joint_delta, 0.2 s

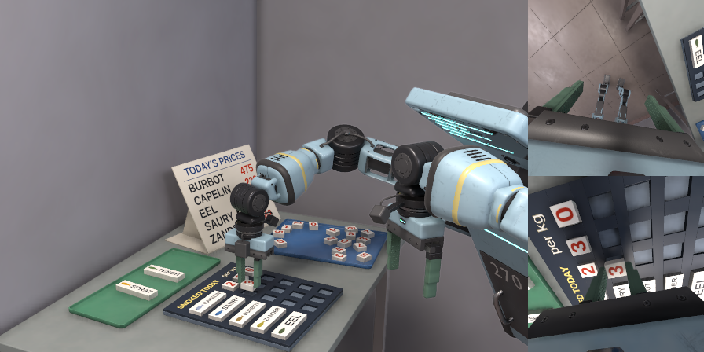R joints -38 131 50 79 110 -72 -21, 576 -406 51, 1 0 -100, -68 74 0, 33. L joints 145 23 -89 102 -63 96 -100, 428 62 249, 0 0 -100, 0 -100 0, 110. Torso joints 393. Base. Camera 1025 956 741, -32 -90 -28, -94 33 0

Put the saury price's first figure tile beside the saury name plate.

R498499499500499502502494 B500500500
